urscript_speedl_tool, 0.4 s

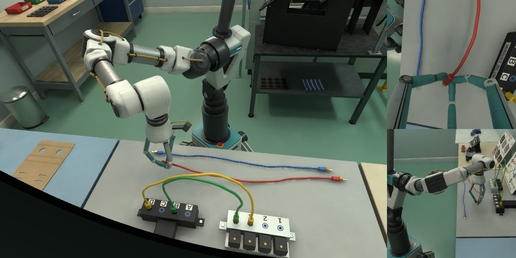R -148 637 487, -6 100 1, -46 -2 -89, 8, tips 0 -16 199, 3 6 196, -7 5 197. Base. Camera 712, -6 70 71, 100 8 0

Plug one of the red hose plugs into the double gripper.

speedl(in_tool([0.102, 0.033, -0.039, -0.20, 0.92, 0.78]), a=5)
rq_move(229)
set_thumb([0.000, 0.000, 0.000])
set_index([0.005, -0.004, -0.001])
set_middle([-0.003, 0.000, 0.002])
set_base([0.000, 0.000, 0.000])
